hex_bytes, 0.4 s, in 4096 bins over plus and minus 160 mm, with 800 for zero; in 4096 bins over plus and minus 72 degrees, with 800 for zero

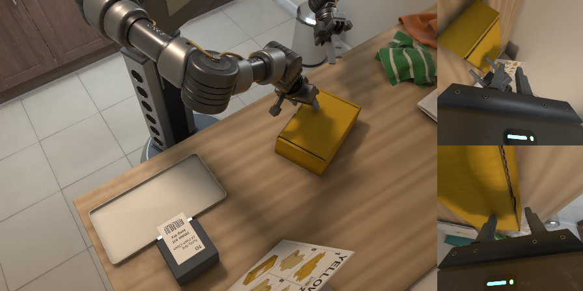R 226 878 722, 43 88 22, -80 25 55, 60. L 310 778 816, 6 27 -96, 28 -93 -24, 24. Base. Camera 1825, -4 83 55, 100 5 0

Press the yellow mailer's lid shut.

7677A76BE800800800742800800800800800800C82800800800
